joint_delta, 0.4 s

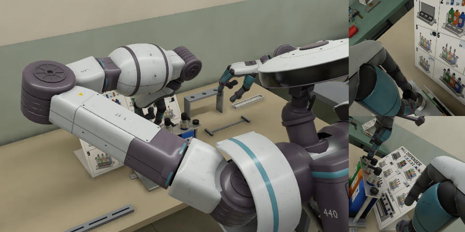R joints 124 70 -85 124 114 -32 -24, 641 -121 1015, 19 42 -89, 36 81 46, 18, tips 21 31 154, 23 84 155, 9 55 93. L joints 152 44 -108 125 90 -113 154, 607 205 996, 2 -1 -100, -20 -98 1, 5, tips 21 -41 153, 23 -77 155, 9 -56 78. Torso joints 316. Base. Camera -383 575 1671, 77 -36 -52, -43 -90 -2

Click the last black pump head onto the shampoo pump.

R500500500500500500500499t500500500i500500500m500500500 L500501501500501501499504t500503500i500498500m500500500 B500500500
